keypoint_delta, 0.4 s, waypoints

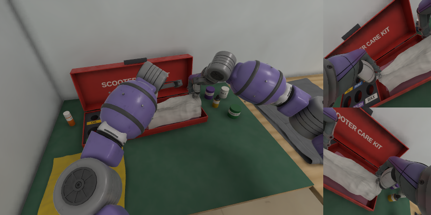R 137 432 537, 0 100 1, -30 -1 96, 0, tips 11 50 119, 22 54 125, 8 59 129, -12 49 122. L -42 433 482, 0 100 0, 29 0 -96, 0, tips 16 -40 123, 22 -51 126, 3 -49 122, -13 -47 122. Base. Camera 550, 0 68 73, 100 0 0

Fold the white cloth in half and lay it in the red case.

R500472502499500500499500500t509527483i497478488m497481490r499500500 L499472503500500499500501499t506463478i496529484m502505497r500500500 B500500500
